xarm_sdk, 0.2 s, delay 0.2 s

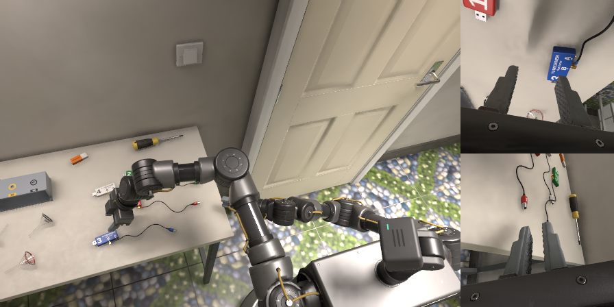R 458 263 59, 55 77 -33, 42 8 90, 14. L 490 649 58, 0 48 -88, -100 -1 0, 46. Camera -25 539 1192, 49 -26 -83, -31 -95 11
right.set_servo_cartesian([457.8, 263.4, 58.9, 110.1, -16.2, 138.3])
right.set_gripper_position(108)
left.set_servo_cartesian([490.1, 648.6, 58.3, -179.9, 28.4, -89.4])
left.set_gripper_position(357)

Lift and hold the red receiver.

right.set_servo_cartesian([457.7, 263.8, 58.9, 110.1, -16.2, 138.3])
left.set_servo_cartesian([545.3, 580.5, 57.1, -179.9, 27.2, -94.9])
